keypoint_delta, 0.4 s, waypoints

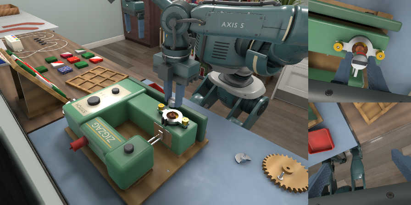R -87 235 855, 0 100 0, -53 0 85, 110. L 49 301 432, 0 100 0, 69 0 -72, 27. Base. Camera 471, -1 58 81, 100 1 0

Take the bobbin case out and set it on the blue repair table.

R500500500 L526499525477501515525500485 B500500500
